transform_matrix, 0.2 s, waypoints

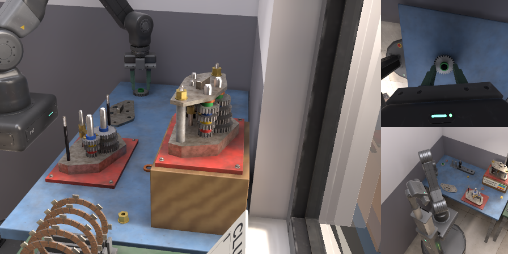R 411 301 31, 0 0 -100, 98 22 0, 42. Base. Camera 748 -1104 566, -10 90 -44, 99 12 3
matrix: -0.221 0.975 0.003 0.411 0.975 0.221 -0.004 0.301 -0.004 0.002 -1.000 0.031; gripper: 0.042
base: 0.000 0.000 0.000

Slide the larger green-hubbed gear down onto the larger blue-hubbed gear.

matrix: -0.222 0.975 0.003 0.409 0.975 0.222 -0.003 0.301 -0.004 0.002 -1.000 0.024
base: 0.000 0.000 -0.001
